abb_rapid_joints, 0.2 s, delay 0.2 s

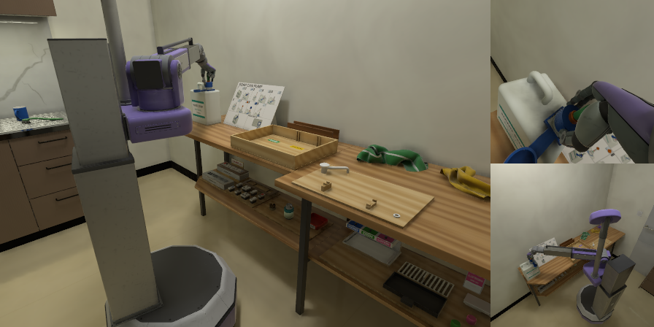R joints -58 95 273 -17 -62 29, 529 716 1055, 0 1 -100, 84 54 0, 46, tips 15 17 122, 25 76 123, 6 80 124, -8 29 64, -17 31 56. Torso joints 686. Base. Camera -177 -1100 1254, 44 82 -37, 88 -48 -2
MoveAbsJ [-58.4,95.5,273.1,-17.0,-62.0,29.3], vmax, fine, tool0;
g_MoveTo 45.7;
Set_thumb [14.9,17.1,121.9];
Set_index [25.4,75.8,123.3];
Set_middle [5.8,79.6,123.5];
Set_ring [-7.6,28.6,64.4];
Set_little [-17.1,31.0,56.2];
Set_torso [685.8];
Set_base [0.0,0.0,0.0];

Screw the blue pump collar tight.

MoveAbsJ [-58.5,95.4,273.0,-17.3,-62.2,29.8], vmax, fine, tool0;
g_MoveTo 50.6;
Set_thumb [11.3,13.9,121.5];
Set_index [25.9,80.0,123.1];
Set_middle [6.0,83.1,123.5];
Set_ring [-7.8,28.7,64.8];
Set_little [-17.1,31.1,56.8];
Set_base [-0.1,-0.1,0.0];
